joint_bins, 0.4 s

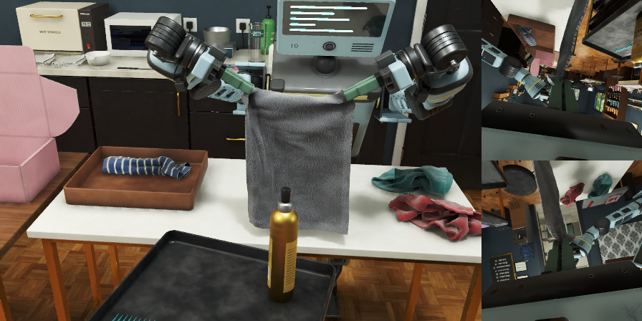R joints 144 24 -56 28 123 -105 -60, 647 -208 1172, 2 87 -50, -100 1 -2, 4. L joints 137 4 -30 34 95 -97 -47, 652 19 1168, 0 -86 -51, 100 0 0, 3. Torso joints 264. Base. Camera 1670 -121 1477, -90 -9 -43, -10 99 1

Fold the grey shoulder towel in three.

111 158 121 192 144 151 149 9 103 140 129 182 128 131 155 7 127 128 128 128
